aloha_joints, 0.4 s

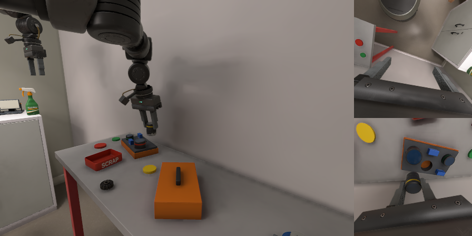R joints 87 35 -93 78 -73 -11 129, 646 -300 112, 24 1 -97, -6 100 0, 38. L joints 129 39 -117 113 -78 27 160, 478 290 317, 0 0 -100, 0 100 0, 110. Torso joints 689. Base. Camera 169 -759 289, 80 56 -22, 57 -82 1
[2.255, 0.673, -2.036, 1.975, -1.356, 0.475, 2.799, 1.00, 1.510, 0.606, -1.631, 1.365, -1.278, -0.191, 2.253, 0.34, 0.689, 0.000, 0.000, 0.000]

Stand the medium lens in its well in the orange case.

[2.248, 0.674, -2.036, 1.983, -1.351, 0.466, 2.808, 1.00, 1.523, 0.519, -1.698, 1.394, -1.235, -0.189, 2.315, 0.29, 0.693, 0.000, 0.000, 0.000]
